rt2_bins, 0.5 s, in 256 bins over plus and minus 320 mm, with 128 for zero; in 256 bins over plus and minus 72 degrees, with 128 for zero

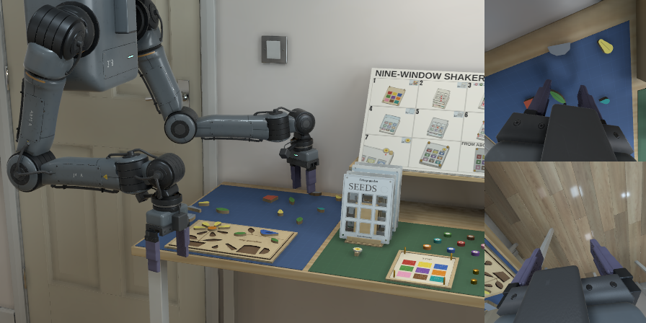R 300 -280 64, 0 0 -100, -34 -94 0, 94. L 507 400 47, 5 6 -100, 79 -62 0, 54. Base. Camera 835 -1777 720, -23 94 -26, 97 23 0

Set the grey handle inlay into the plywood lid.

0 128 128 128 128 128 128 0 135 151 125 129 127 138 110 128 128 128
